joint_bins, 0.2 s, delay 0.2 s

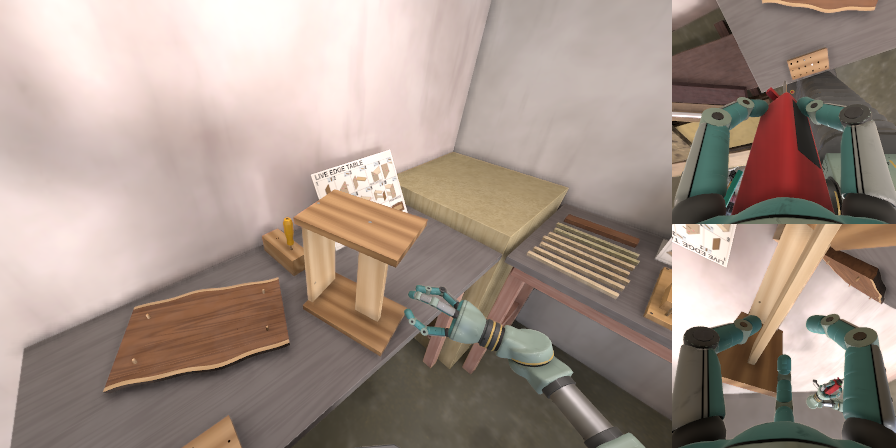R joints -16 39 14 101 -62 48 -11, 456 -349 1026, 80 60 0, -60 80 1, 56, tips 0 -36 146, 31 18 147, -31 18 147. L joints 143 52 -108 107 -102 131 -53, 377 287 1362, 2 1 -100, 51 -86 0, 39, tips 0 24 145, 20 -17 146, -31 -9 146. Torso joints 498. Base. Head -19 35. Camera 108 -29 1551, 77 -26 -57, -32 -95 0

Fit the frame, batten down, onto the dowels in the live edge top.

145 127 111 125 120 115 138 100 128 128 128 128 128 128 128 128 128 128 128 128 128 128 128 128 43 128 128 128 128 128 128 128 128 128 128 128 128 128 128 128
